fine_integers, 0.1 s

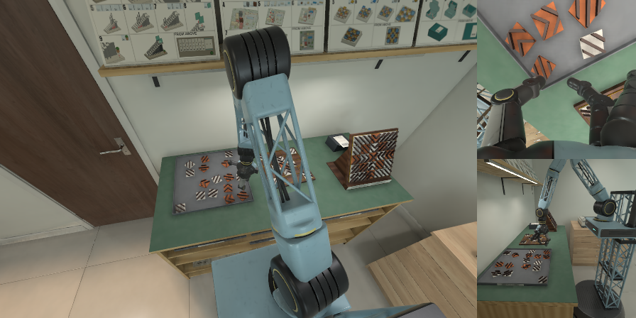R 575 2 94, 0 0 -100, 80 -60 0, 41, tips 0 -33 176, 30 125 157, 0 31 178, -30 125 157. Base. Head -14 47. Camera 17 184 920, 66 -17 -73, -24 -97 0
57479,213,9385,-28133,-13972,-42,4055,0,-3295,17591,3034,12456,15690,0,3090,17804,-3034,12457,15689,0,0,0,-2471,8206

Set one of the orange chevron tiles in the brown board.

56426,5369,8477,-28015,-14180,-36,4058,0,-3272,17593,3034,12468,15678,0,3126,17800,-3034,12469,15677,0,0,-1,-2464,8208
